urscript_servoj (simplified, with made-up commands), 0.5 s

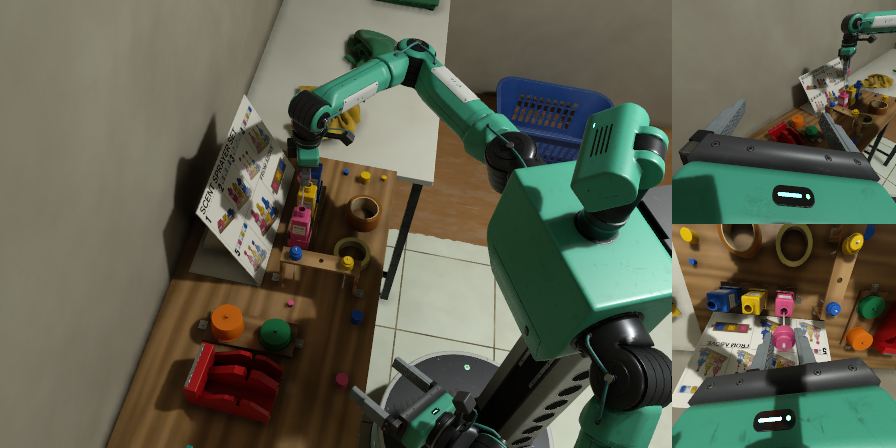R joints 67 79 -59 115 -91 99 -136, 476 -451 280, 0 0 -100, 16 99 0, 30. L joints 25 35 -1 136 -101 63 -29, 497 152 444, 52 -85 -13, -82 -44 -38, 110. Torso joints 720. Camera 766 530 1426, -23 -57 -79, -96 25 9
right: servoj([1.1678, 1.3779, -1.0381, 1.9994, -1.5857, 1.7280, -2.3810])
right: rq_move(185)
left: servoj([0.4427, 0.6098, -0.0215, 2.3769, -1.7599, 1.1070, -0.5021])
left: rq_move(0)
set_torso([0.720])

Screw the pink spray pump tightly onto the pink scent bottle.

right: servoj([1.0221, 1.3797, -1.1093, 1.9941, -1.6955, 1.5359, -2.3882])
right: rq_move(255)
